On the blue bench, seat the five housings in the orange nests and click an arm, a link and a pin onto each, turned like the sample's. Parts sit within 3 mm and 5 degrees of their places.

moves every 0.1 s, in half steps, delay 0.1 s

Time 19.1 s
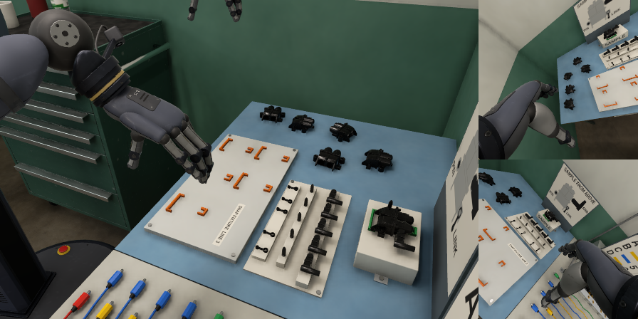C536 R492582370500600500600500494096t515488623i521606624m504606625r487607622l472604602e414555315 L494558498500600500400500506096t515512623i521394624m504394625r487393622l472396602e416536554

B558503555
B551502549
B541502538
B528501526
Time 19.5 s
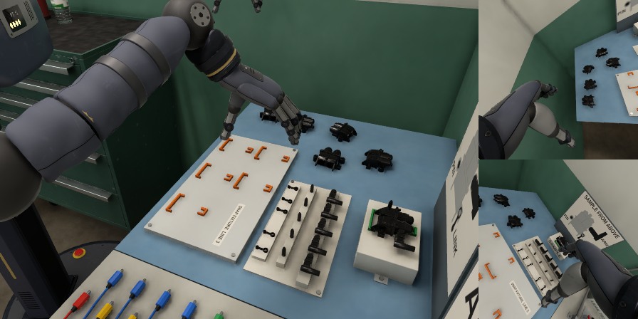C536 R519582390499600500600501508096t515488623i521606624m504606625r487607622l472604602e452555326 L505559517500600500400500492096t515512623i521394624m504394625r487393622l472396602e419536562

L492494497 B513501512
R490494493 L492494494 B504500497
B502500484
R496498495 L496496495 B504500470
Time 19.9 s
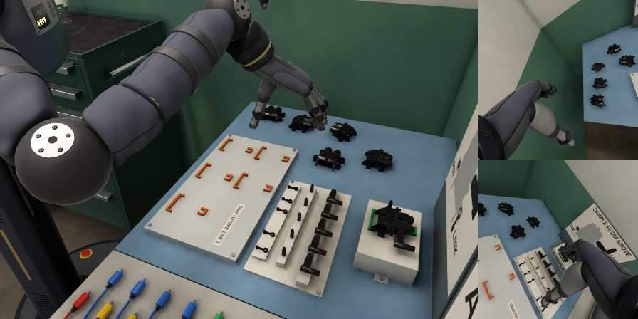C536 R524581393500600500600500509096t515488623i521606624m504606625r487607622l472604602e456555326 L508558519500600500400500491096t515512623i521394624m504394625r487393622l472396602e423536563

L505502496 B506500457
R507504497 L509504497 B508500446
B510500437
B511500430
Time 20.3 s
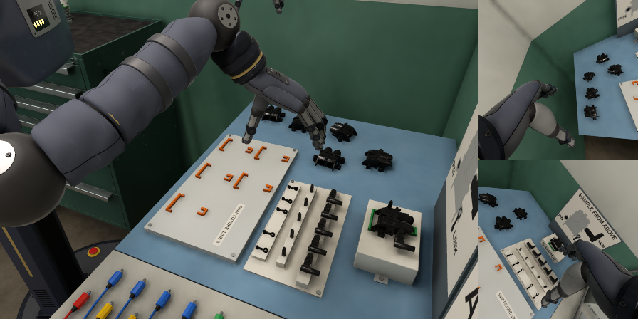C536 R522582374500600500600500497096t515488623i521606624m504606625r487607622l472604602e442555315 L522559502500600500400500503096t515512623i521394624m504394625r487393622l472396602e446536554

L498496496 B512500425
R498500496 L499498497 B512499422
B512499422
B512499425
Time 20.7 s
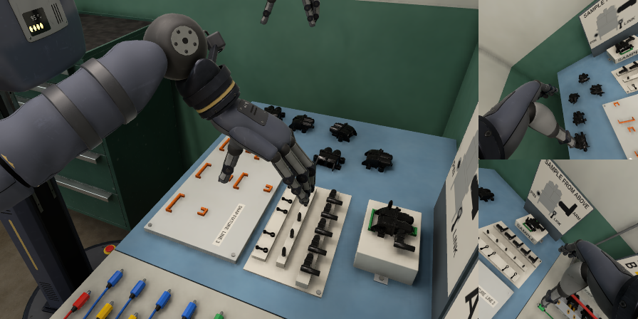C536 R510582343500600500597500475096t515488623i521606624m504606625r487607622l472604602e419555303 L539558467500600500403500525096t515512623i521394624m504394625r487393622l472396602e477536535

B511500432
R499498502 B510500439
B508500449
R501498503 L499500504 B506500461
